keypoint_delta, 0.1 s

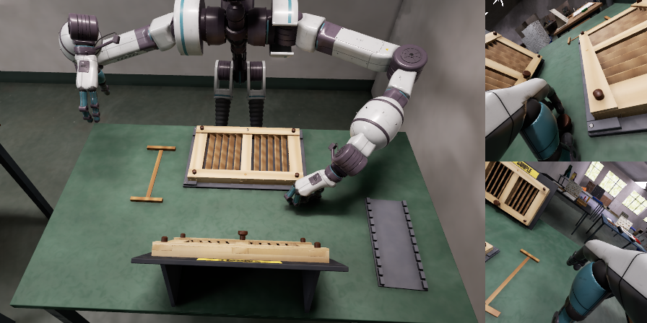R -501 776 921, -1 100 0, -4 0 -100, 119, tips 21 -14 152, 30 130 154, 6 130 155. L 220 1052 695, -5 100 -1, 95 5 31, 26, tips 24 -26 133, 25 -91 135, 9 -54 93. Base. Camera 1055, 0 76 65, 100 0 0

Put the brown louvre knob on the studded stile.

R500500500t500500500i500500500m500500500 L500500500496499499504499501t500498500i500502500m500500500 B500500500
